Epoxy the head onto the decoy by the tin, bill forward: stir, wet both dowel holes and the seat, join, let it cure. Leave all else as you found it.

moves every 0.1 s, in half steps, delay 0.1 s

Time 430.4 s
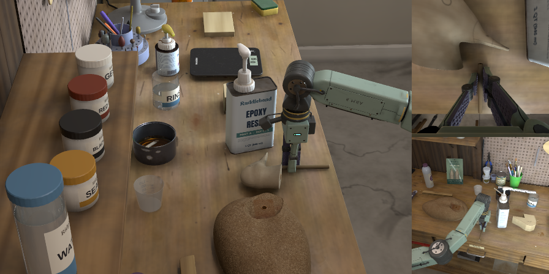C536 R552764587500600500497500600010e636719558

hold
hold
hold
R498472498500500502500
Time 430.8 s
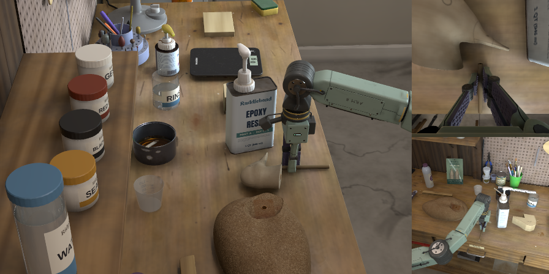C536 R552764587500600500497500600009e636720558

R494440492498500510500
R484414474498500530500
R476406460498500550500
R476400448497500564500
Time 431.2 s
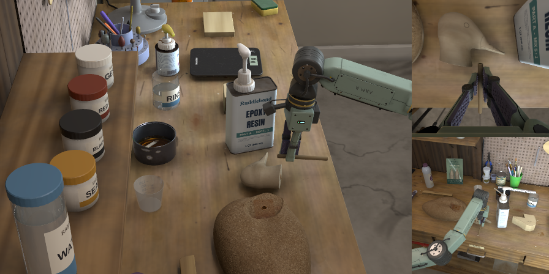C536 R550751584485599500497500600009e640716559

R477402442497500570500
R479412436497500572500e600550527
R479428434495498568500
R477442432495498566500
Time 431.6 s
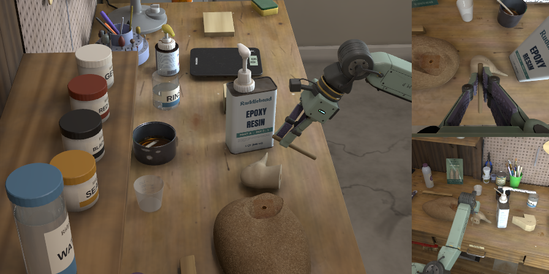C536 R545731571440580499497499600009e661719565

R477456428497498562500
R475472424499500560500
R473484422498500556500
R471494420496498554500
